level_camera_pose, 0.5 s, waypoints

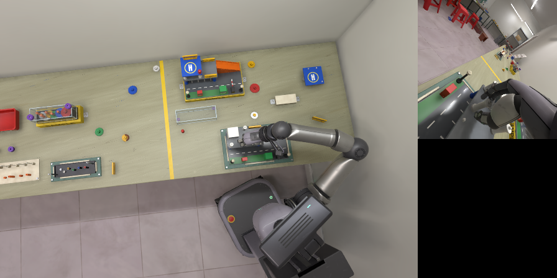R 163 1208 180, -8 100 1, -99 -8 -12, 23, tips 12 22 104, 20 57 105, 4 57 105, -9 35 50. Base. Camera 1319, 0 99 16, 100 0 0
R541802295492600501401492488023t500500500i500500500m500500500r500500500 B500500500

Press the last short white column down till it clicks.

R541797295499600500401499488024i500502500m501500500r500499505
